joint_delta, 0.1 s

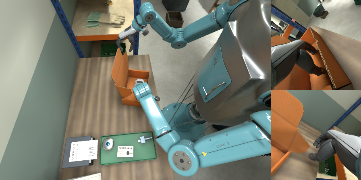R joints 41 13 -13 106 20 -97 23, 558 -182 160, -1 16 -99, 100 1 0, 34, tips 15 22 124, 21 72 125, 4 72 125. L joints 52 24 -66 93 62 -56 -32, 462 9 18, 14 0 -99, -10 100 -1, 70, tips 14 -5 125, 21 -90 126, 4 -90 126. Torso joints 307. Base. Camera 449 376 684, 4 -49 -87, -99 -12 2

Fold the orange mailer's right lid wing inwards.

R480498477506504532547497t500500500i500498500m500499501 L493502499491505510488501t501500500i500499500m500500500 B500500500
